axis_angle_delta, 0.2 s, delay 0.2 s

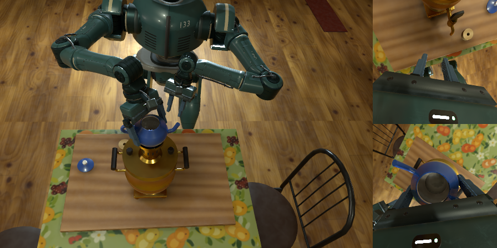R 568 -23 372, 24 30 -92, 78 -62 0, 105. L 340 50 203, 31 -15 -94, -40 -91 1, 38. Base. Camera 1142 31 1152, -61 5 -79, -3 100 9

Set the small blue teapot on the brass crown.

right position: 0.0 0.0 -0.9; gripper: 9.5
left position: 0.0 0.0 0.0
